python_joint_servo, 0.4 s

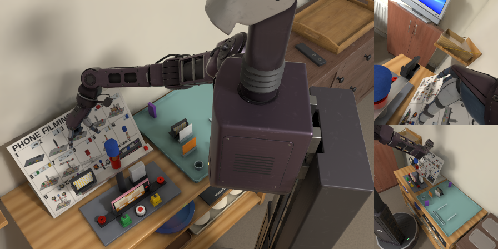R joints 35 35 -30 60 79 -64 -49, 538 -229 258, -13 14 -98, 70 72 1, 59, tips 12 -10 103, 13 88 104, 6 37 62, -8 34 55, -18 33 50. Torso joints 927. Base. Camera 106 459 1184, 9 -64 -76, -99 -14 -1
arm.servo_j([0.617, 0.607, -0.522, 1.042, 1.381, -1.122, -0.847])
arm.gripper.move(0.059)
arm.move_thumb(0.012, -0.010, 0.103)
arm.move_index(0.013, 0.088, 0.104)
arm.move_middle(0.006, 0.037, 0.062)
arm.move_ring(-0.008, 0.034, 0.055)
arm.move_little(-0.018, 0.033, 0.050)
torso.move(0.927)
base.move(0.000, 0.000, 0.000)

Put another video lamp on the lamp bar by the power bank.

arm.servo_j([0.520, 0.694, -0.480, 1.139, 1.415, -1.116, -0.865])
arm.move_little(-0.018, 0.032, 0.050)
